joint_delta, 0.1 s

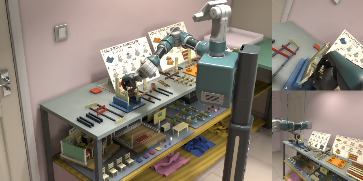R joints 96 35 -109 120 41 -91 114, 534 -76 97, 17 -6 -98, 91 -38 18, 0, tips 18 34 107, 20 54 109, 7 44 64, -10 42 57, -22 41 52. Torso joints 657. Base. Camera -257 1703 1037, 35 -83 -43, -92 -39 1

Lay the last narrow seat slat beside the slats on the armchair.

R484497493500482501511499t500505498i500495498m500500500r500500500l501499501
